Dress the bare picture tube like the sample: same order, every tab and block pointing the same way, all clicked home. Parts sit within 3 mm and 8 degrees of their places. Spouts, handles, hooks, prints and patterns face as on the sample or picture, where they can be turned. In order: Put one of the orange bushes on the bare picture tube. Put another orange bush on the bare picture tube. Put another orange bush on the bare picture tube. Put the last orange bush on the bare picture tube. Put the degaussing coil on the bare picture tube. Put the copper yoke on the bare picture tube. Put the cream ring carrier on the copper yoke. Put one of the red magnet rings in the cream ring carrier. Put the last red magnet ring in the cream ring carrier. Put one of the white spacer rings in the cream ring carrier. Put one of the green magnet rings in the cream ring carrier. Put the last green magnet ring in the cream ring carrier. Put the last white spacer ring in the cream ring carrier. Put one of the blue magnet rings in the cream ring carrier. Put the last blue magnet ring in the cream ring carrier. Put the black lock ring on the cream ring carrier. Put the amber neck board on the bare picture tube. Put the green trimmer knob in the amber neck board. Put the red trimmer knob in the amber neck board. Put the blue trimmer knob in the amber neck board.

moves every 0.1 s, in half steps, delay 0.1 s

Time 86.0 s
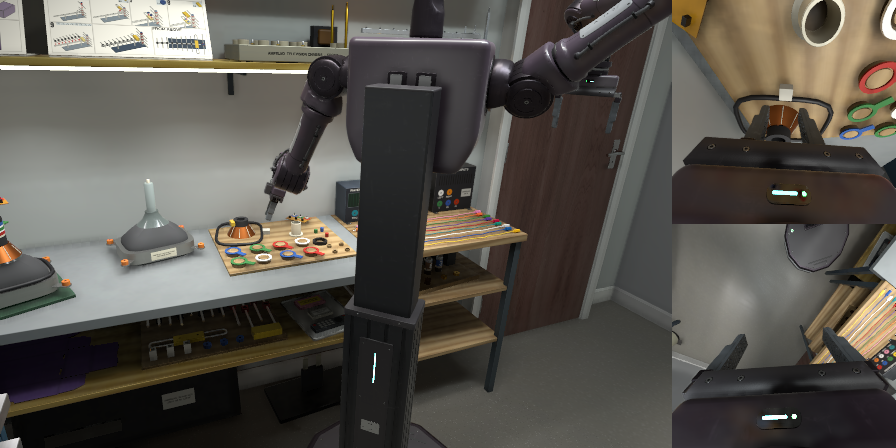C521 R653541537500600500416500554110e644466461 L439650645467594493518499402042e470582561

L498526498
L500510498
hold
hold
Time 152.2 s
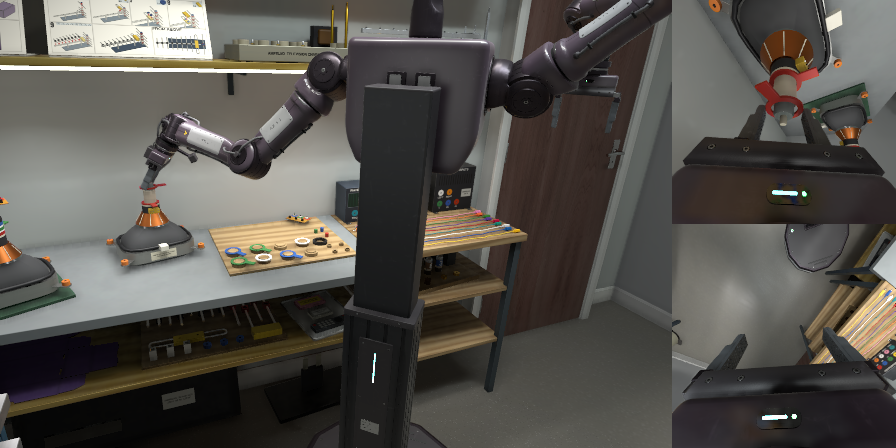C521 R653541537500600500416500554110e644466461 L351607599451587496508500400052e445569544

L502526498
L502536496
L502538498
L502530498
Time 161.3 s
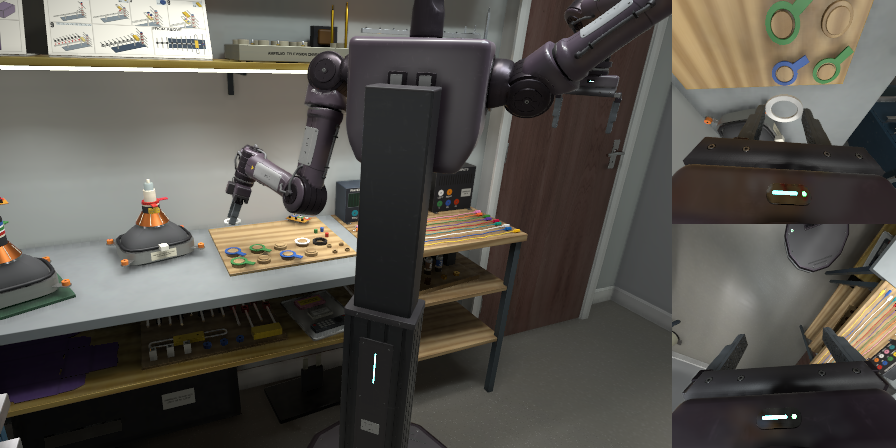C521 R653541537500600500416500554110e644466461 L413628597467594492524500403053e480587531

L415438534500518500500
L415438532500518500500
L417438532500518502500
L417438534500518502500
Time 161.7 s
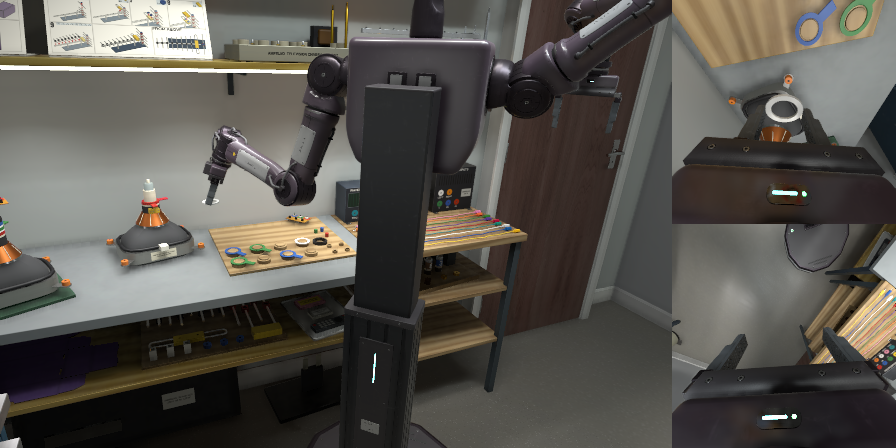C521 R653541537500600500416500554110e644466461 L394615604467594496511500401053e470585547

L417438534500516500500
L419438530500516500500
L422444521500516502500
L425452511502516502500
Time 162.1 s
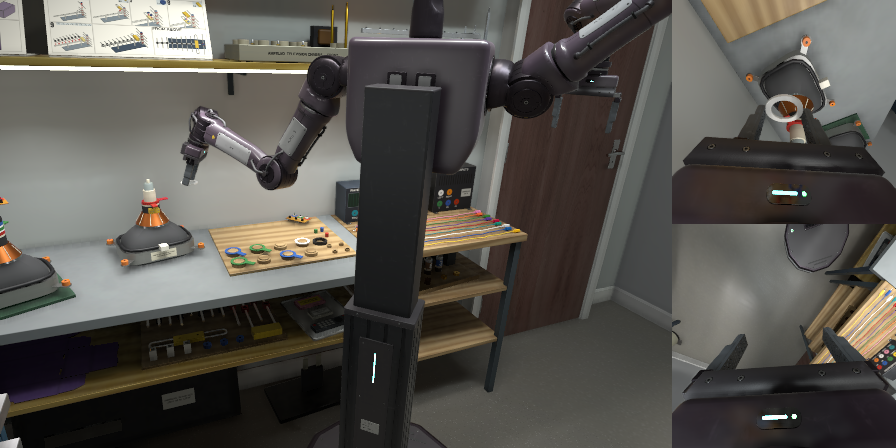C521 R653541537500600500416500554110e644466461 L376602612466594500498500400053e456575558

L424464489502516502500
L428478466500516502500
L436490451500516500500
L445498448500512500500
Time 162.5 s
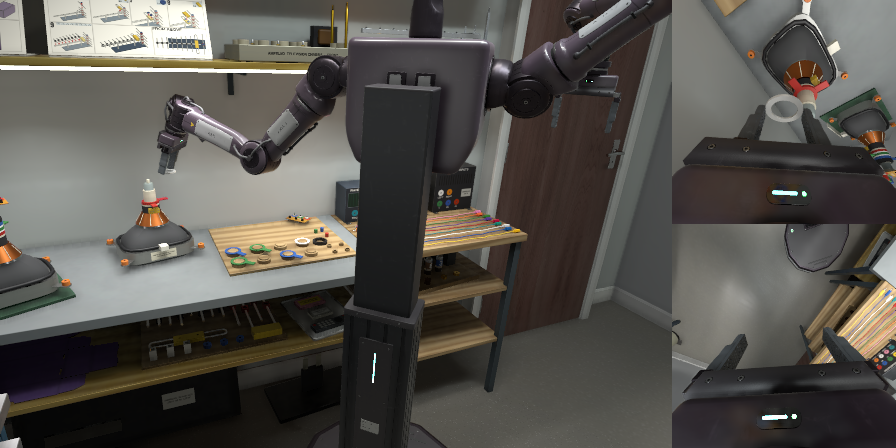C521 R653541537500600500416500554110e644466461 L359596608467594505485500401053e446567559

L459508459500508502500e475480479
L472516469500506502500
L486530482
L495540493
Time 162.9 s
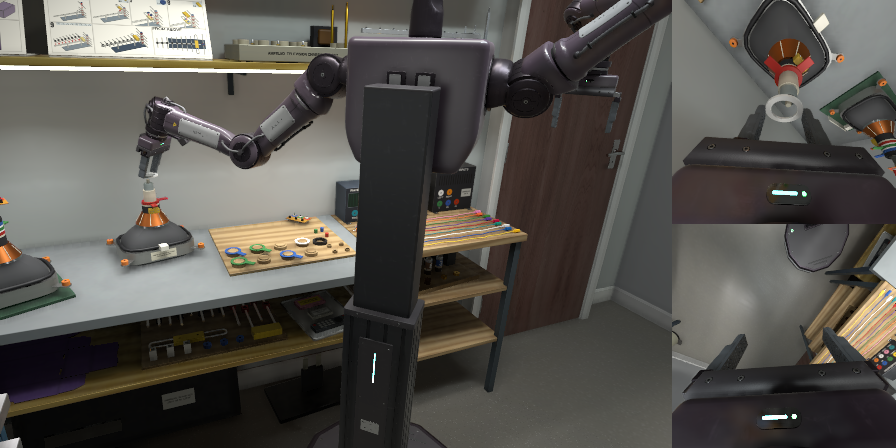C521 R653541537500600500416500554110e644466461 L351598600467594507479500402053e443565554

L502538496
L502526498
L502512498
hold
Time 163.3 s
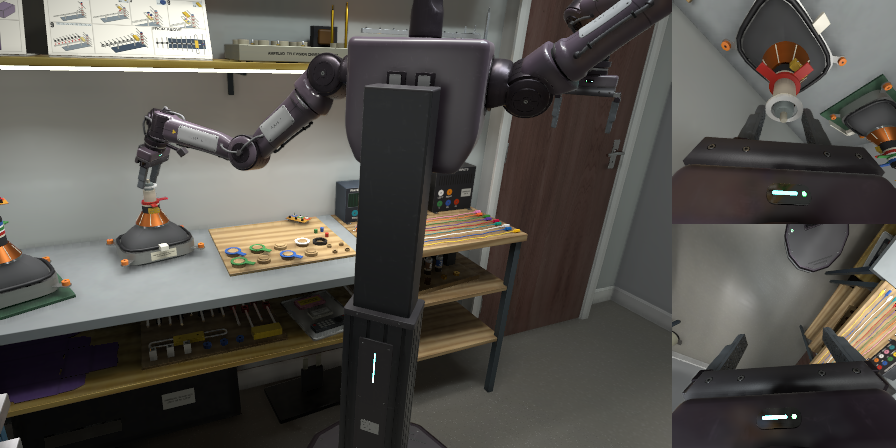C521 R653541537500600500416500554110e644466461 L350606600467594507479500402053e443566552

hold
hold
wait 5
L504496496
hold
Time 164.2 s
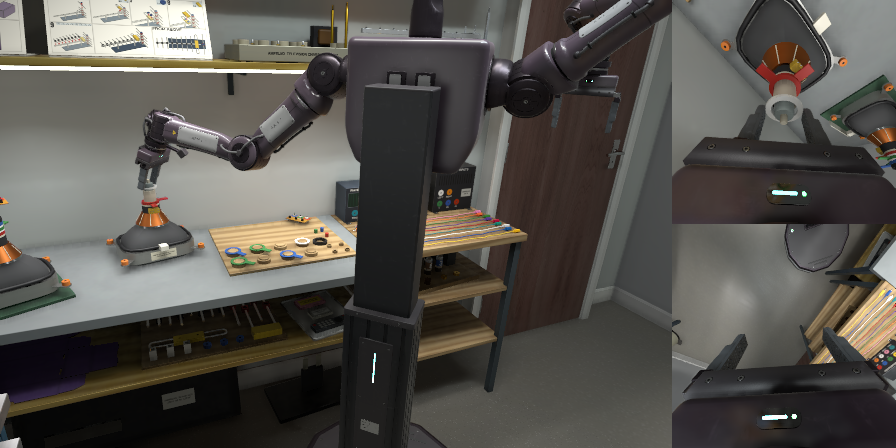C521 R653541537500600500416500554110e644466461 L351606600467594507479500402053e443566552

hold
L502498498
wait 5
L502504498500502500500
L502512498
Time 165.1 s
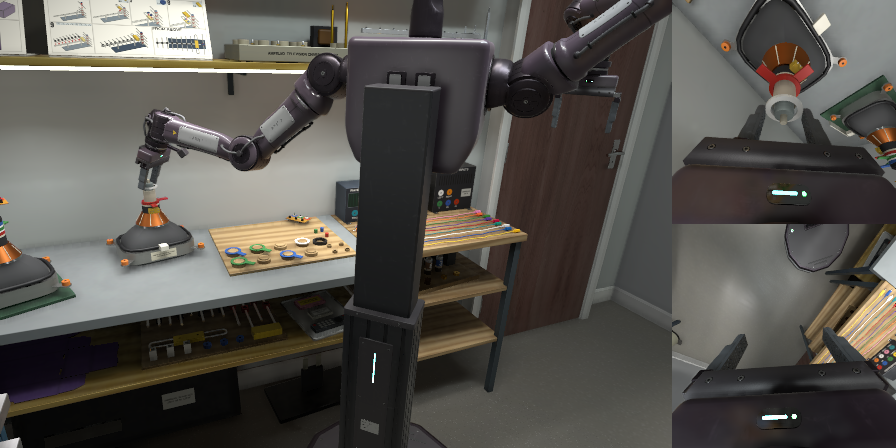C521 R653541537500600500416500554110e644466461 L351606600467594507478500402053e443566552

L502520496
L502524496
L502530498
L502534498
